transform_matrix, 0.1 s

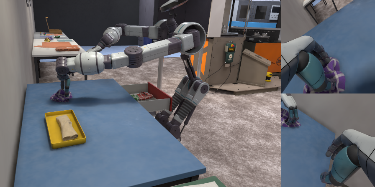R 721 -216 996, 15 0 -99, 99 0 15, 50, tips 21 23 153, 30 93 154, 6 94 154. L 945 79 874, -1 -1 -100, -4 100 -1, 52, tips 21 -22 154, 30 -94 155, 6 -94 154. Base. Camera 1069 1715 1433, -36 -87 -33, -93 37 4
right matrix: 0.004 0.989 0.147 0.721 1.000 -0.005 0.005 -0.216 0.005 0.147 -0.989 0.996; gripper: 0.050; thumb: 0.021 0.023 0.153; index: 0.030 0.093 0.154; middle: 0.006 0.094 0.154
left matrix: -0.999 -0.039 -0.011 0.945 -0.039 0.999 -0.007 0.079 0.012 -0.006 -1.000 0.874; gripper: 0.052; thumb: 0.021 -0.022 0.154; index: 0.030 -0.094 0.155; middle: 0.006 -0.094 0.154
base: 0.000 0.000 0.000

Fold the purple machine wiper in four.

right matrix: 0.004 0.989 0.147 0.721 1.000 -0.005 0.004 -0.216 0.005 0.147 -0.989 0.996; thumb: 0.021 0.022 0.153
left matrix: -0.999 -0.039 -0.011 0.946 -0.039 0.999 -0.007 0.079 0.011 -0.006 -1.000 0.874; gripper: 0.042; thumb: 0.021 -0.028 0.154; index: 0.030 -0.088 0.155; middle: 0.006 -0.090 0.155
